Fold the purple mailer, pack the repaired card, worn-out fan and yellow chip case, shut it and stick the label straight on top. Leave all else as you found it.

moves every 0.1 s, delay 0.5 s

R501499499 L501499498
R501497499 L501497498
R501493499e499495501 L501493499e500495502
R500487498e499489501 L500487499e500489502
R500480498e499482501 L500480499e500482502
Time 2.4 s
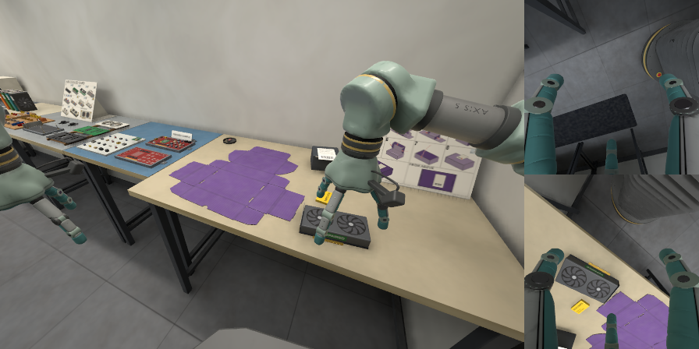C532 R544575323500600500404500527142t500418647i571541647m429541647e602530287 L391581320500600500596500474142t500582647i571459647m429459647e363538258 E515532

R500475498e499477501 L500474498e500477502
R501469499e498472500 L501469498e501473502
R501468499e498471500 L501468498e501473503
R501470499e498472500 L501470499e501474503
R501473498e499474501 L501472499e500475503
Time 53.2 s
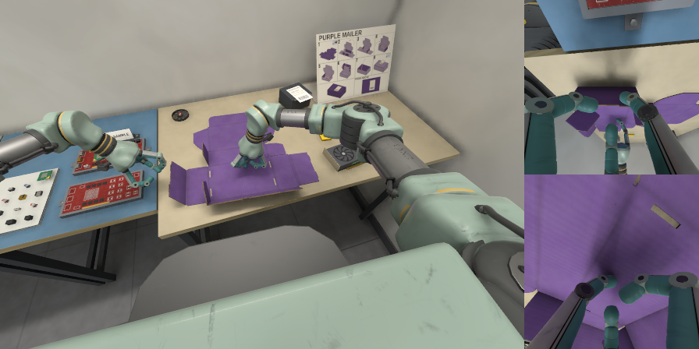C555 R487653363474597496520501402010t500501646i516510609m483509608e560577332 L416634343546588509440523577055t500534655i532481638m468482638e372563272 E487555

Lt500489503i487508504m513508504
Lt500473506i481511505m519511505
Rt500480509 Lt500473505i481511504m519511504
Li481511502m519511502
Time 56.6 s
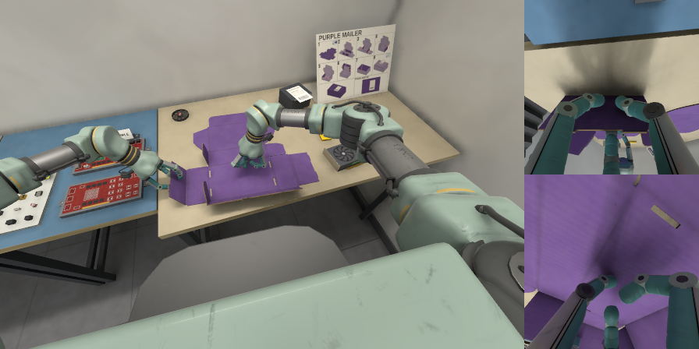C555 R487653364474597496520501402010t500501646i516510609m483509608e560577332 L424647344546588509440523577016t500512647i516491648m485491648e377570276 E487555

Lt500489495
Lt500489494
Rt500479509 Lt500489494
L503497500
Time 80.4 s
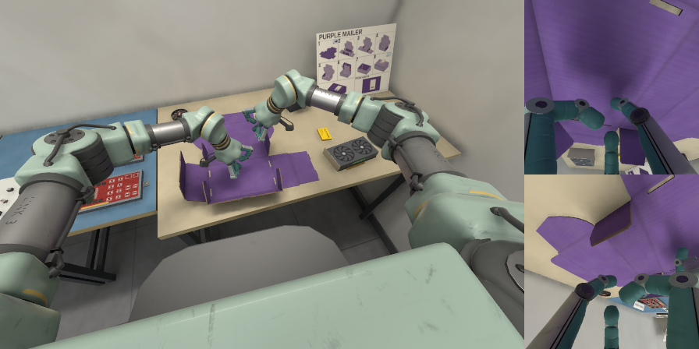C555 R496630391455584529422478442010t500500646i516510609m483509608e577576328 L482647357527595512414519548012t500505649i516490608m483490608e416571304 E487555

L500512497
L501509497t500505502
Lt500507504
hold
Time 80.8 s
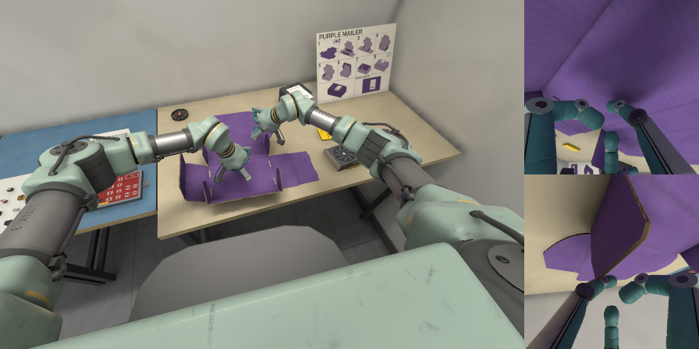C555 R496643400449575542414452480010t500500646i516510609m483509608e574591323 L486651354528594517405530496009t500500647i516490608m483490608e416577302 E487555

Lt500510506
Lt500512507
Lt500513508
Lt500514508
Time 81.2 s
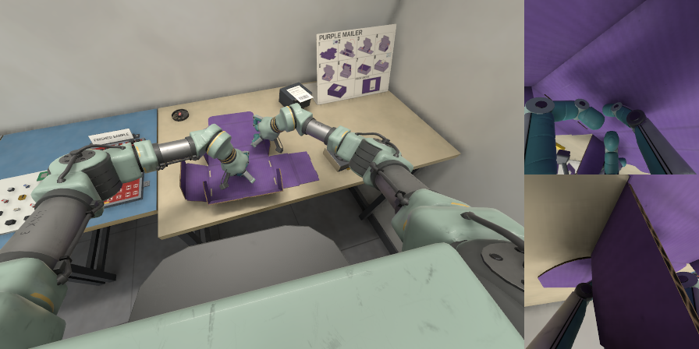C555 R497650401448574543415451481010t500500646i516510609m483509608e572595322 L487655354529594518407532484014t500493642i516490608m483490608e416581301 E487555

R501498498 Lt500515509
Lt500514508
Lt500515509
Lt500516509
Lt500517509
Lt500518510
Lt500519510
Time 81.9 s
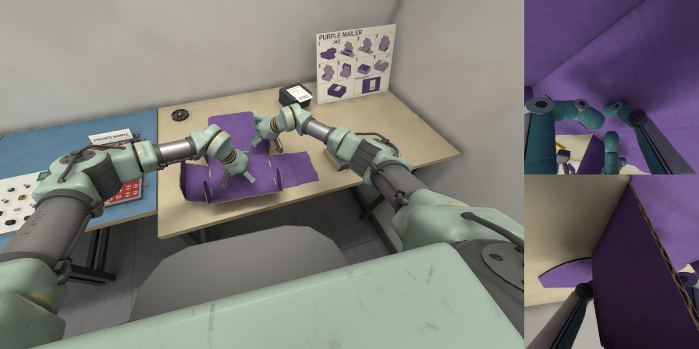C555 R497650401448574543415451481010t500500646i516510609m483509608e572595322 L487655354529594518407532484013t500494642i516490608m483490608e416581301 E487555

R500499498 Lt500520510
R500499496 Lt500521510
R500499493 Lt500522510
R501500491 Lt500523511
R501495489500497502500 Lt500524511
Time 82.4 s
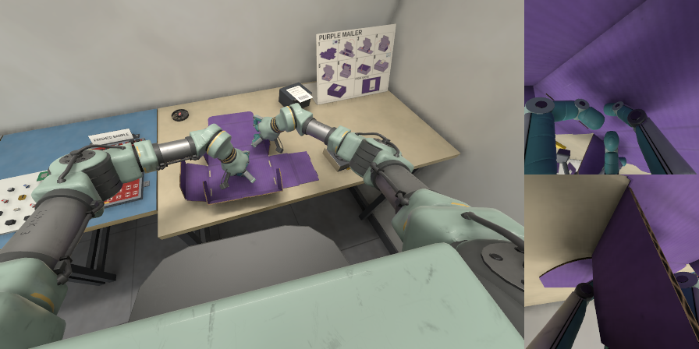C555 R497650401448574543415451481010t500500646i516510609m483509608e572595322 L487655354530594518407533484012t500495643i516490608m483490608e416581302 E487555

R502486484498491506500 Lt500524511
R503479479496486511500 Lt500525510
R505475475495483513500 Lt500525510
R505475473495483514500
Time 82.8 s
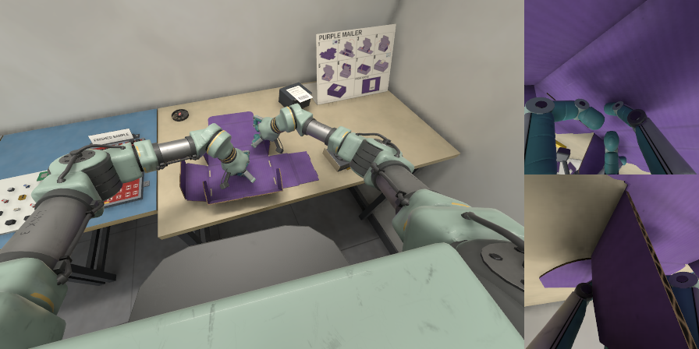C555 R497650400448574543415452481010t500500646i516510609m483509608e572595322 L487654354530594518407533484012t500496644i516490608m483490608e416581302 E487555

R506476471496483514500 L498510498t500526510
R506478470495483515500 L498510498500500501500t500526510
R506481468495482515500 Lt500527510
R507484468495482515500
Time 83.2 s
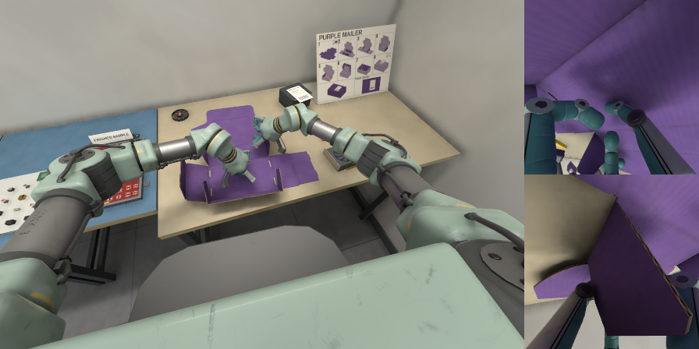C555 R497646396442572537419447475009t500500646i516510609m483509608e577594321 L488654354530594518407533484011t500497645i516490608m483490608e416581302 E487555

R507488467495482515500
R508492466495482514500t500500501
R508495465495482514500
R509499466495482514500
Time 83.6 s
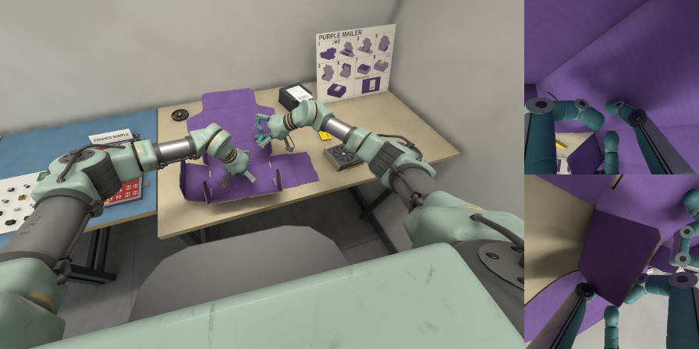C555 R498638388425563521434434463010t500500647i516510609m483509608e584594318 L488654354530594518407533484011t500498645i516490608m483490608e416581302 E487555

R509503466495482515500
R508506470496484514500
R506509476496488511500 Lt500526510
R503510484499492507500t500498500
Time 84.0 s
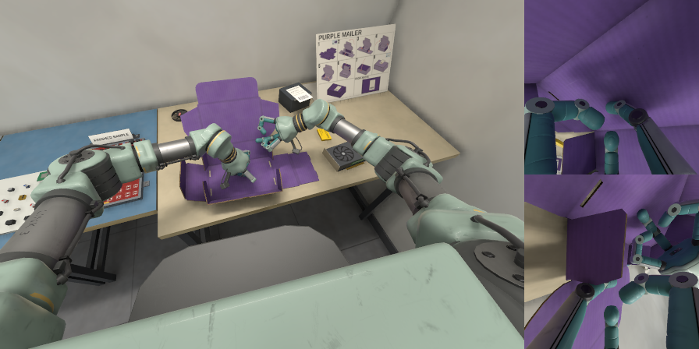C555 R500633377414551501454423455010t500501646i516510609m483509608e587596316 L488654354531593518407533484010t500499645i516490608m483490608e416581302 E487555

R501507491501496504500
R500505496503498502500 L497498498
Rt500495502 L497475497t500526510
Rt500493503 L497454490498500502500t500526510
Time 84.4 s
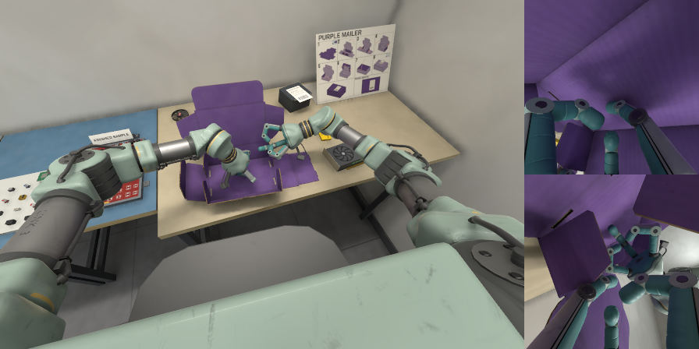C555 R503633366409536481476416452010t500501647i516510609m483509608e587598315 L488654354531593518407533484010t500499645i516490608m483490608e416581302 E487555

R499503499 L499440478498500502500t500521507
Rt500491504 L504439463497501502500t500494498
Rt500490504 L507449450496501502500t500482494e486466502
Rt500490504 L511464441495501502500t500479493e491476501
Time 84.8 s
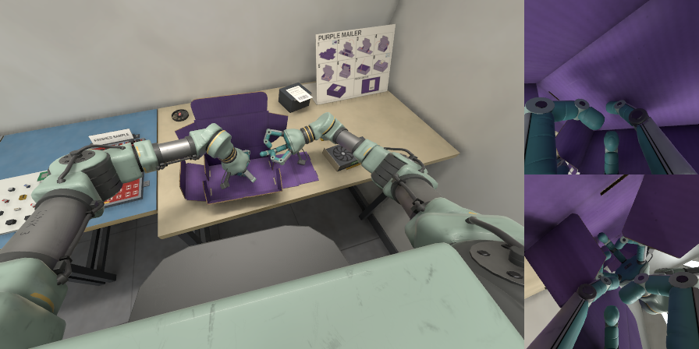C555 R504634362408531475485415450012t500504645i516510609m483509608e586600315 L488654355530593518407533484009t500500646i516490608m483490608e416581302 E487555

Rt500489505 L516481435494500501500t500485494e497488501
Rt500489505 L519499434494500501500t500491496
Rt500489505 L520516438494500501500
Rt500489504 L516532456494501502500
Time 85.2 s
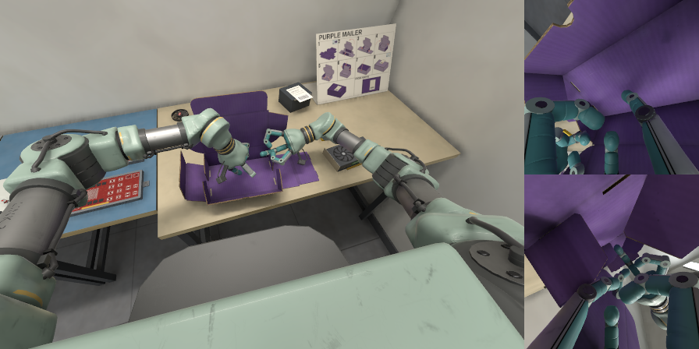C555 R504634362408531475485415449013t500505644i516510609m483509608e587600314 L488637348529594517406531483026t500525656i516490608m483490608e411571303 E487555

Rt500489504 L508546483
L501545502497501501500
L497532508
L498514505499500500500
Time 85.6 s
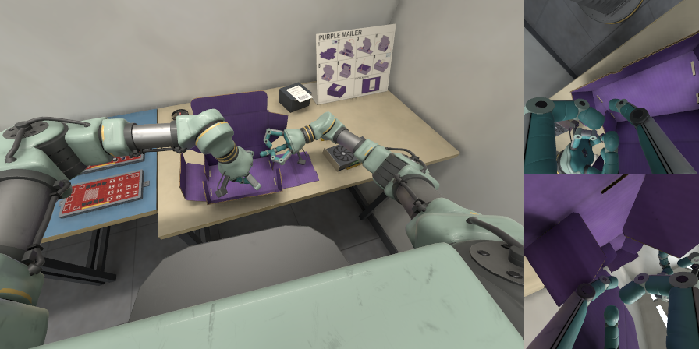C555 R504634362408531475485415449011t500502646i516510609m483509608e586600314 L492629328527596511406529482011t500502648i516490608m483490608e409565304 E487555

Rt500489504 L499503501
hold
Rt500489505
hold
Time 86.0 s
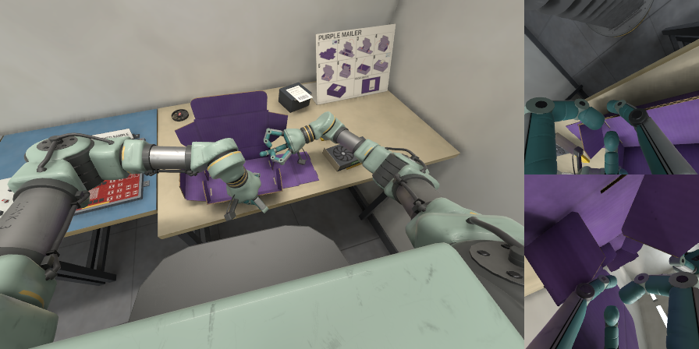C555 R504634362408531475485415449010t500501646i516510609m483509608e586600314 L496642319525597506405526481010t500501647i516490608m483490608e413574303 E487555

hold
L498499500
hold
Rt500491503
hold
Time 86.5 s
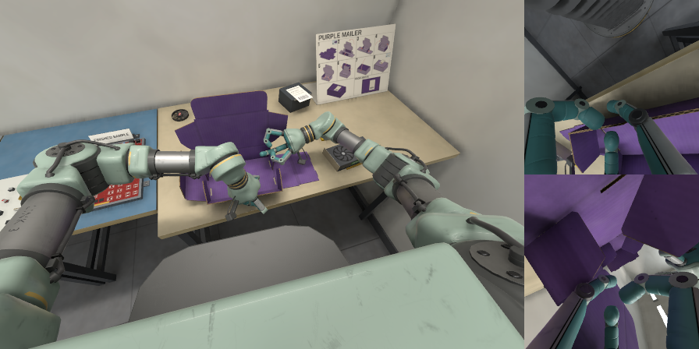C555 R504634362408531475485415449010t500499647i516510609m483509608e587600314 L496645320525597505405525481010t500501647i516490608m483490608e413577303 E487555

L499499500
Rt500491503
hold
L499498501
L498495507
L497491514
L496490515
L497491513
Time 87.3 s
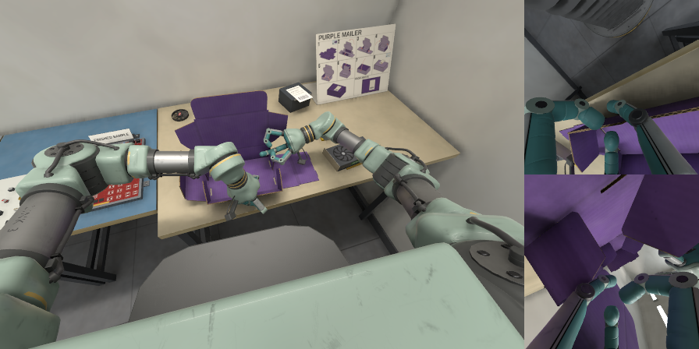C555 R504634362408531475485415449009t500500647i516510609m483509608e587600314 L495645320525597505405525481010t500501647i516490608m483490608e413576303 E487555

L497492513
L496491515
Rt500489504 L496492516t500499499e501491503
L496493515e501491503
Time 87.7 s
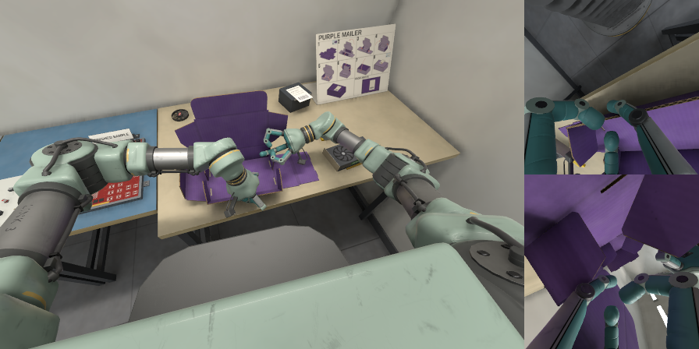C555 R504634362408531475485415449010t500500646i516510609m483509608e587600314 L495644323525597505405525481010t500501647i516490608m483490608e413575303 E487555

L497496512
R500506499501500501500 L498497509
R501507497512500503500
R502509494523500506500 Lt500499500
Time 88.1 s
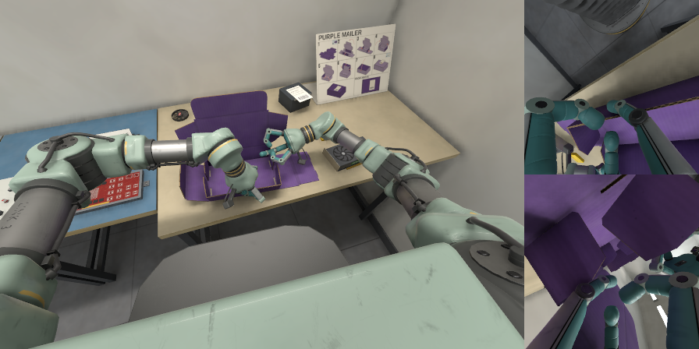C555 R504634362408531475485415449010t500500646i516510609m483509608e587600314 L494641327525597505405525481010t500501647i516490608m483490608e413573304 E487555

R503510493531500507500
R502510493530500507500
R501508496521500505500t500491503
R500507498511500503500 L500499498
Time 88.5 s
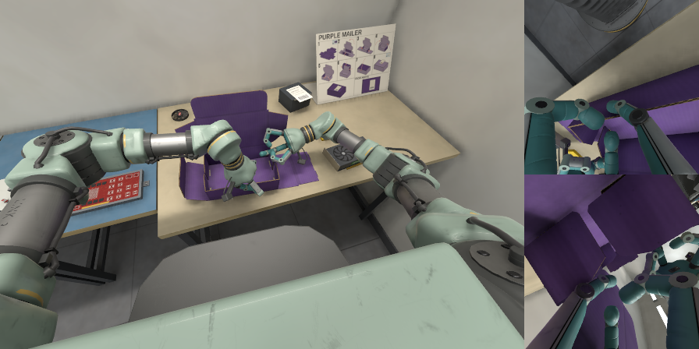C555 R504634362408531476485416448009t500500647i516510609m483509608e587600314 L493640331525597505405525481009t500500646i516490608m483490608e413571304 E487555

L502498486
Rt500493503i501499500 L501495473500501499500
Rt500493503 L481489468502507497500
Rt500494503i502499500 L457482472505514495500t500501500
